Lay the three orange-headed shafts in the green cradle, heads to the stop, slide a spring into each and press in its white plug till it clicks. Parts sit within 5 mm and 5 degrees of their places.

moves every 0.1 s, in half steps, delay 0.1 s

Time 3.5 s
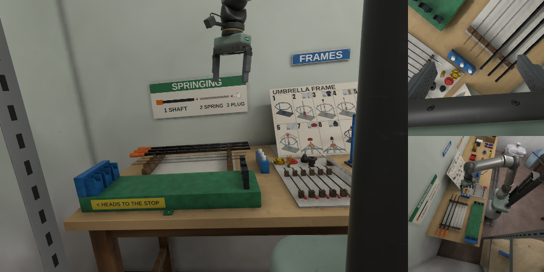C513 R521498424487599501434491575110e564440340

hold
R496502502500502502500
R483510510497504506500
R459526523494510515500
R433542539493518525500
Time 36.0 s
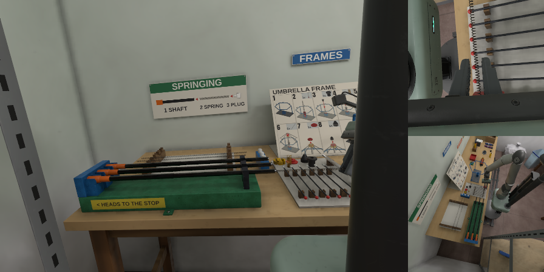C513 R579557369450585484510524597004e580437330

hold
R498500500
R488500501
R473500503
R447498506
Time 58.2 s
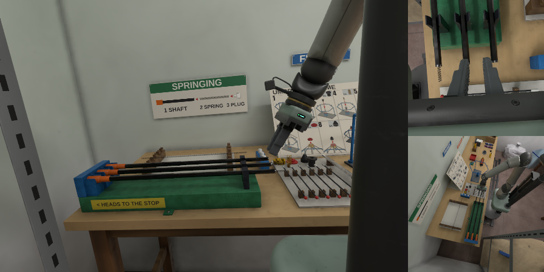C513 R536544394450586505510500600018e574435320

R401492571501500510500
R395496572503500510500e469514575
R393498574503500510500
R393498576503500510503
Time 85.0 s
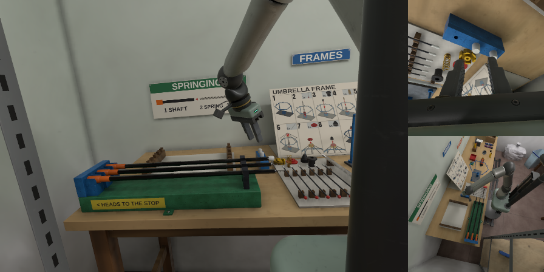C513 R542548430535592520451500587031e553445349

hold
hold
R502504500500500498500
R506508503503500494500
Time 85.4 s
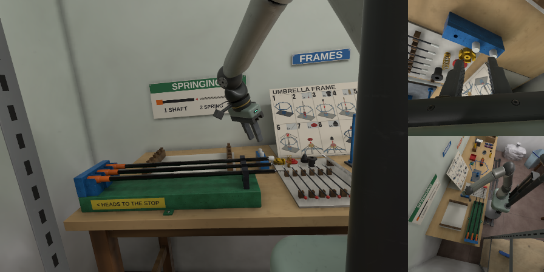C513 R542548431536591520451500587031e552446349

R511516505507500489500
R517522508510500483500
R519526512513500477500
R521528512513500475500
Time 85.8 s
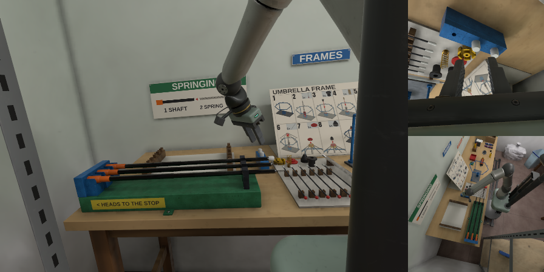C513 R545552432547584526451500587031e547448351

R519532510510500481500
R515536508508500487500
R507534505505500493500
R504526502
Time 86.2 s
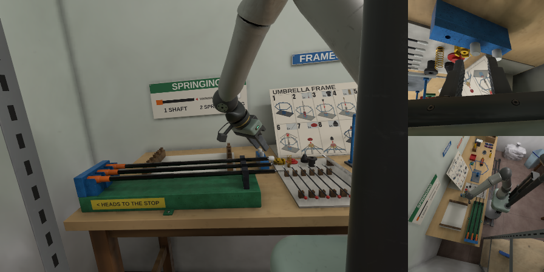C513 R548559434556577531451500587031e540453355

R504516500
hold
hold
R498500500500500500469
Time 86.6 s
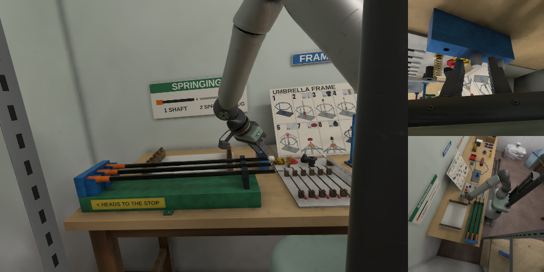C513 R549562434556577531451500587031e540453356

hold
hold
R500500500
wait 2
R500486500
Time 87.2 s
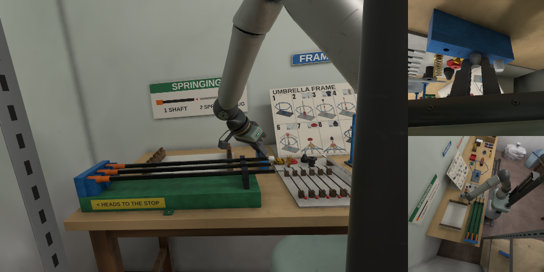C513 R549562434556577531451500587013e540453356

R500470500
R501448494500500504500
R503434488497504508500
R507442477494508519500
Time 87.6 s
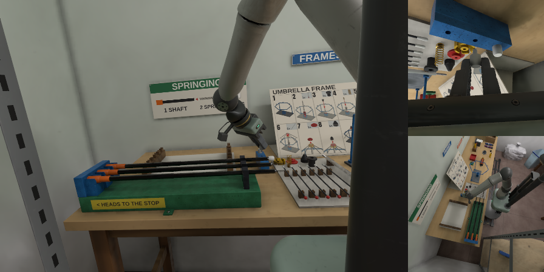C513 R549551433554579530452499588013e545448351

R508466465492512531500
R510488451489516543500
R509502443486518551500
R509508439486520555500
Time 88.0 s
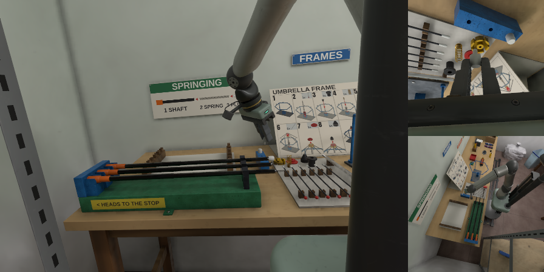C513 R551548421526595517466493594013e558441342

R509506437486520555500
R509504439486520555500
R509504439484520554500
R507504438484520554500
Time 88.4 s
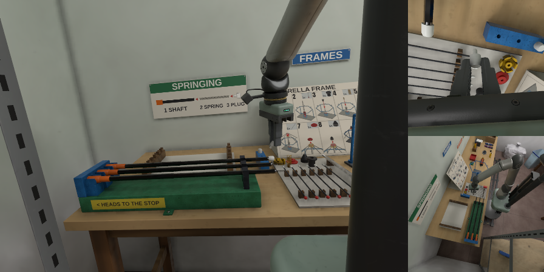C513 R553549408487599505484493598013e569437333

R509502441486520555500
R509498443486520555500
R509498443486520555500
R509496443486520553500
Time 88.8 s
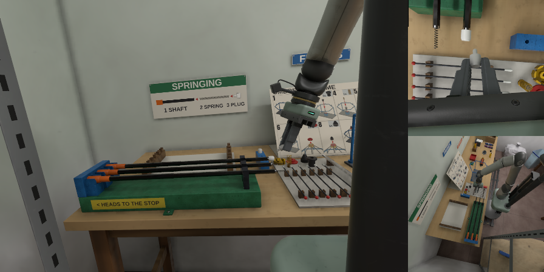C513 R555549396453588501499499600013e575436329

R506498444486518551500
R502514452489514545500
R498530462494510538500
R497534473497506524500
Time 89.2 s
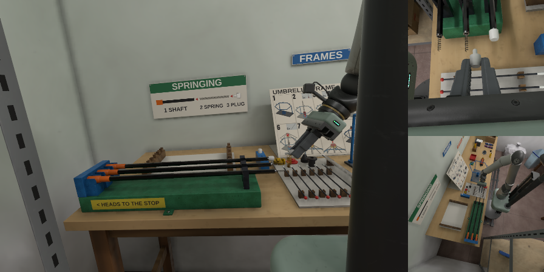C513 R555551386426568502509508599013e579438336

R496528483499502510500
R497516492
R498506498500500500500
R500500500
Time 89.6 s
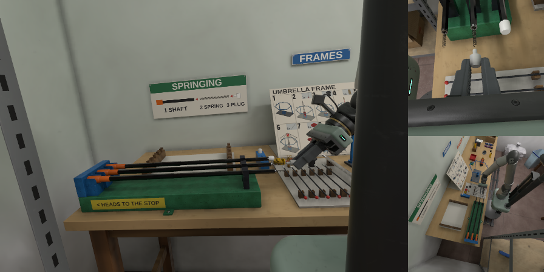C513 R555555384423564502510508599013e581439341

hold
R498500500
R488502501
R478502501
R467500504
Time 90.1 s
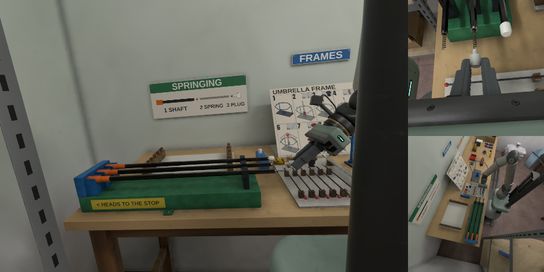C513 R552555384423564502510508599013e580439341

R461500504
R466500502
R474500501
R475500503
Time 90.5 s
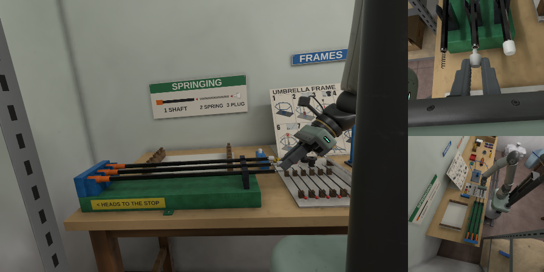C513 R545555385423564502510508599013e578439340

R478500501
R478500501
R478500501
hold
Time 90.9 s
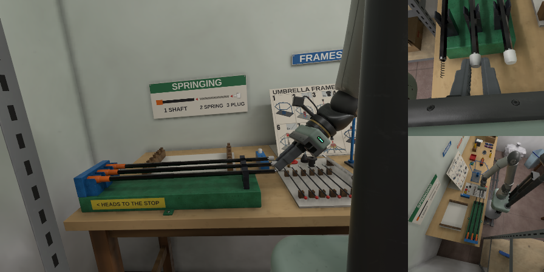C513 R543555385424565503510508599013e577439339

hold
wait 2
R484502500500498504500
R488502499
R492502499
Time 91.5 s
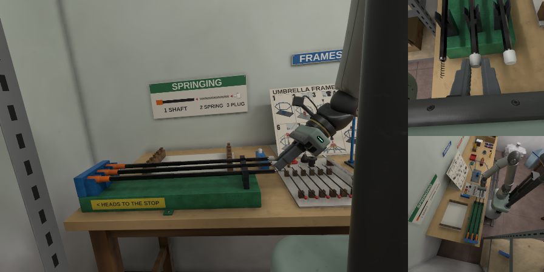C513 R543555385424564502510508599013e577439340

R496500500
R496500500
hold
hold
R500500500500500500500
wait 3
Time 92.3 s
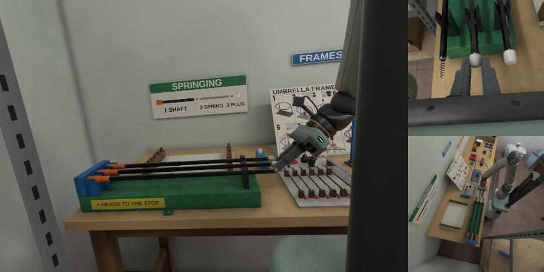C513 R543555385423564502510508599013e577439340

R500500500500500500515
hold
hold
hold
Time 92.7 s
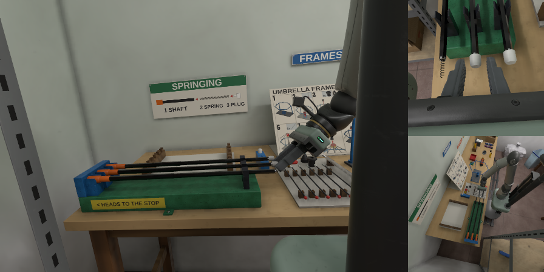C513 R543555385423564502510508599028e577439340

R502494500
R504482502
R507468511
R514454522503496494500
R516452536504492482500
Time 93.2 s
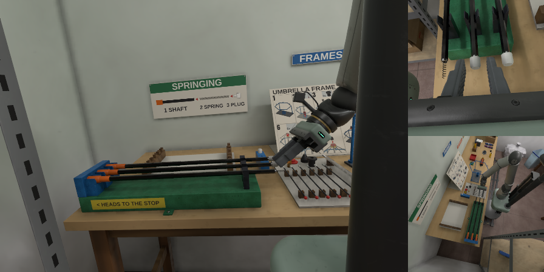C513 R544550387424565502510508599028e577437334

R507474547507486471500
R497498560511482459500
R494508570514478451500
R495508576514476447500
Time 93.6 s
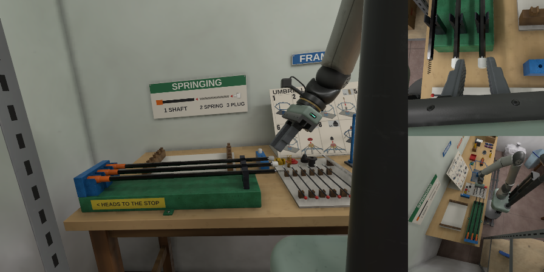C513 R545546400446584498496500600028e574437333

R495508578514476445500
R495508578516476446503
R495506578516474446500
R495506580516474446500
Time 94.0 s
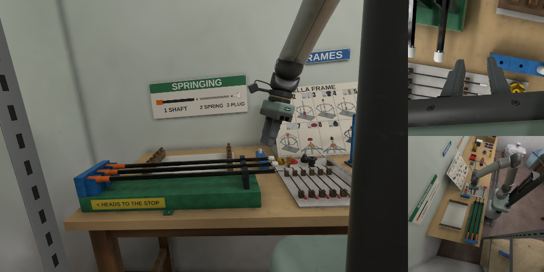C513 R544548417485599502476494597031e567440341

R495504580516476446500
R497502578516478448500
R498502572514478449500
R499500558511482457500
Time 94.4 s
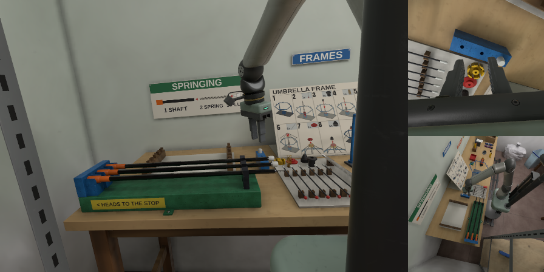C513 R543548432518598513459496591031e555446351

R499500540507488471500
R501500522504492482500
R501500510
hold
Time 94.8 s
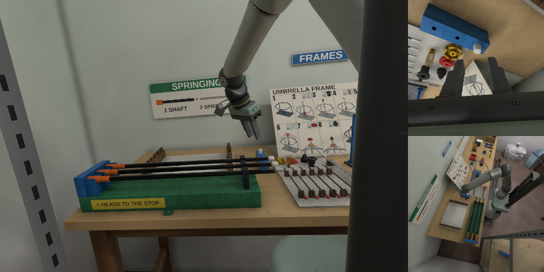C513 R543548440535591520451500587031e549449355

hold
hold
hold
R504506500502500496500
R508510503505500493500
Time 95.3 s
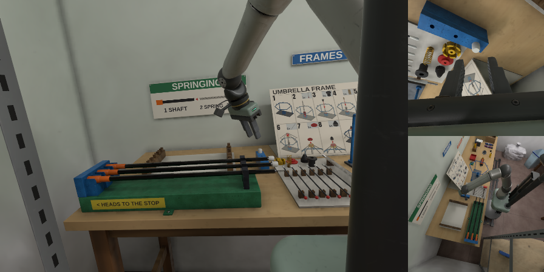C513 R543548441536591520451500587031e548449355

R511518505508500487500
R517524510510500481500
R521528510513500477500
R521530510513500477500
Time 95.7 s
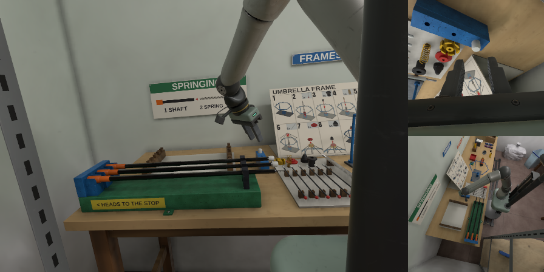C513 R546552442546585525451500587031e543452356

R517532510510500481500
R513534508508500487500
R508530503
R504526502
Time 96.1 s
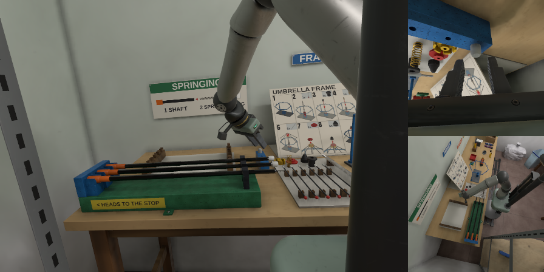C513 R550559444556577531451500587031e536457359

R502514502
hold
R500500500
R500500500500500500469
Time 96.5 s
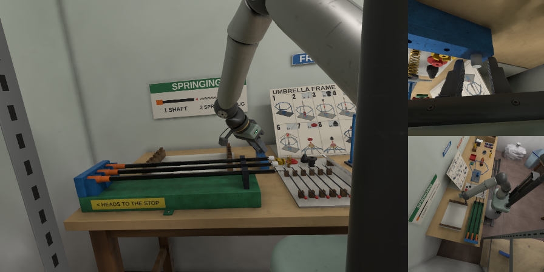C513 R550562444556577531451500587031e535458360

hold
hold
hold
hold
hold
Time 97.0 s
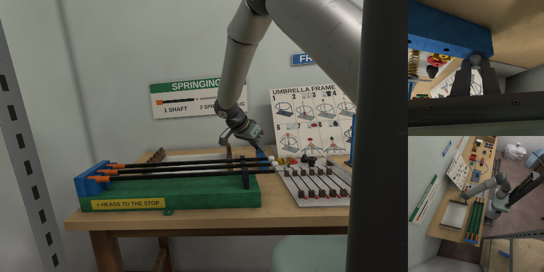C513 R550562444556577531451500587013e535458360

R500486500
R500468498
R501442490500502504500
R502428480495506509500
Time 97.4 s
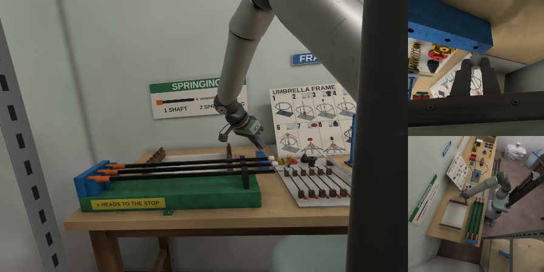C513 R550555443555577531452500588013e538454356

R505444460489514523500
R507474442484520534500
R507494426481524542500
R506504416478528548500
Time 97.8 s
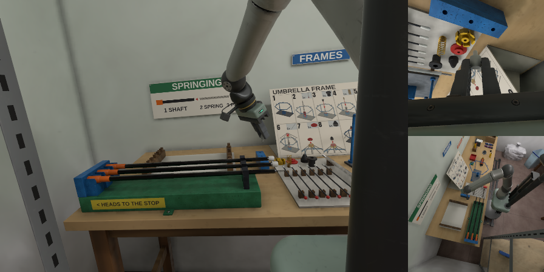C513 R551547431539591516464499593013e551446349

R504508412476530550500
R504508412476530552500
R502506412476530552500
R504504412476530552500
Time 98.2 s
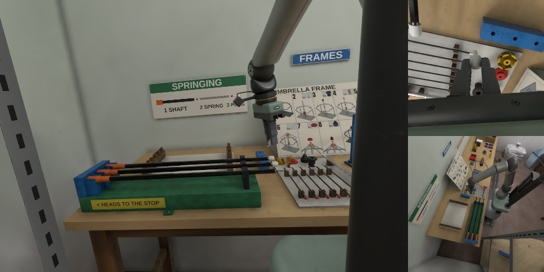C513 R552549412503600495485506599013e564440341

R504504414476530552500
R504502416476530552500
R502500416476528552500
R504498416476528552500
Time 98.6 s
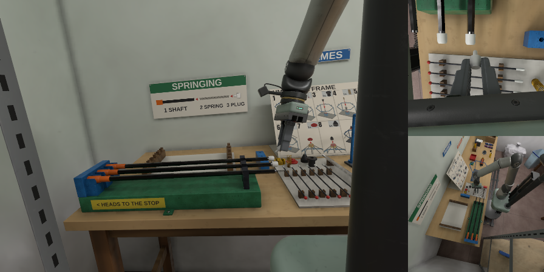C513 R553549391458589481503523597013e572438335

R504496418476530550500
R503498422476528550500
R500512432481522544500
R499528443486516537500
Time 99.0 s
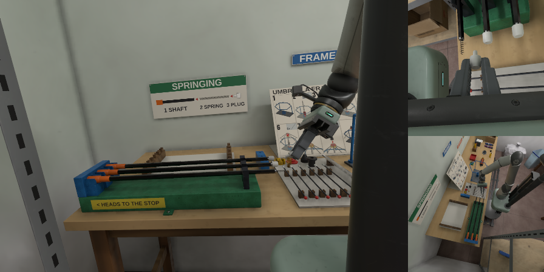C513 R553549377429568480510538592013e577438336

R496534463493508523500
R494530481497502512500
R495518491500500504500
hold
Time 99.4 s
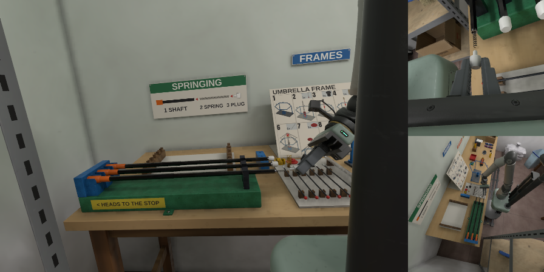C513 R552555372421558481509542590013e579441345

hold
hold
R490500501
R478500501
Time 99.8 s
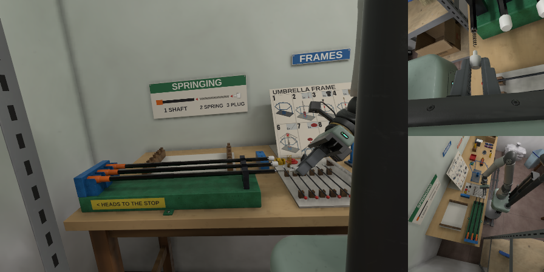C513 R551555372421558481509542590013e579441345

R470500502
R466500502
R470500502
R475500503
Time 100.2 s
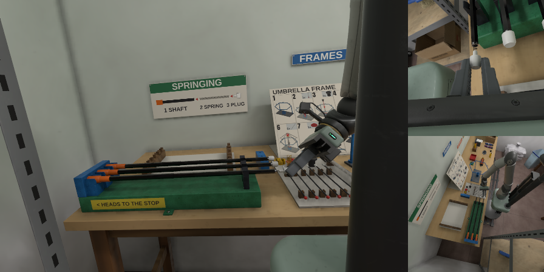C513 R544555372421558481509542590013e577441344

R480500502
R478500501
R478502501
R480502502
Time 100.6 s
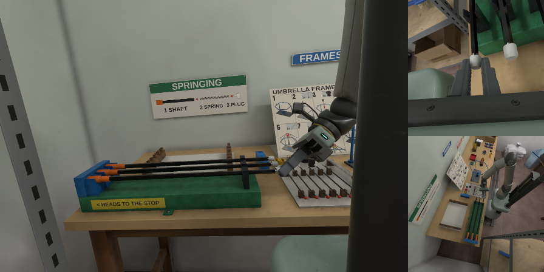C513 R541555373421558481509542590013e576440344

hold
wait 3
R486502498
R490502499
R494502497
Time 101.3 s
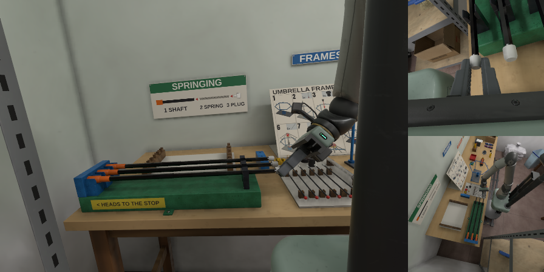C513 R541555373421558481509542590013e576440344

R498502498
hold
hold
R498502500500500500515
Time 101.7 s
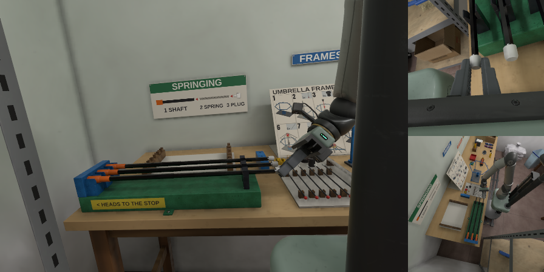C513 R541555373421558481509542590013e576441344

hold
hold
hold
R502492500
